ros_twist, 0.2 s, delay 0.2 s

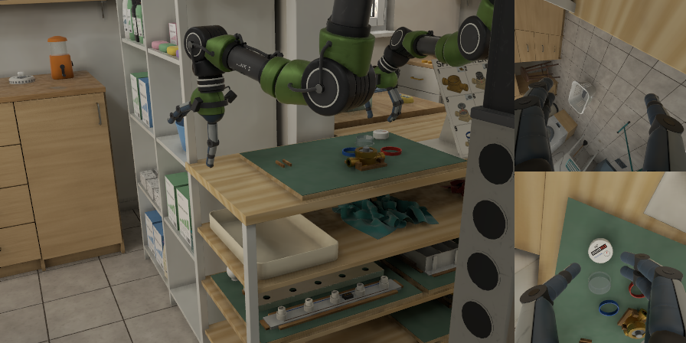R 650 -282 951, 0 0 -100, -92 -40 0, 57, tips 0 -37 146, 12 37 146, -12 36 146. L 515 385 1011, 53 19 -82, -78 -26 -56, 126, tips 0 75 145, 12 -74 147, -12 -74 147. Base. Camera -651 786 1360, 85 -41 -34, -45 -89 -3

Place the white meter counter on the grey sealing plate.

right_twist: {linear: {x: 0.002, y: -0.006, z: -0.026}, angular: {x: 0.00, y: 0.00, z: 0.00}}
right_gripper: {position: 0.057}
right_thumb: {thumb_x: 0.000, thumb_y: 0.000, thumb_z: 0.000}
right_index: {index_x: 0.000, index_y: 0.000, index_z: 0.000}
right_middle: {middle_x: 0.000, middle_y: 0.000, middle_z: 0.000}
left_twist: {linear: {x: 0.002, y: 0.000, z: -0.001}, angular: {x: 0.00, y: 0.00, z: 0.00}}
left_gripper: {position: 0.126}
left_thumb: {thumb_x: 0.000, thumb_y: 0.000, thumb_z: 0.000}
left_index: {index_x: 0.000, index_y: 0.000, index_z: 0.000}
left_middle: {middle_x: 0.000, middle_y: 0.000, middle_z: 0.000}
cmd_vel: {linear: {x: 0.000, y: 0.000}, angular: {z: 0.00}}
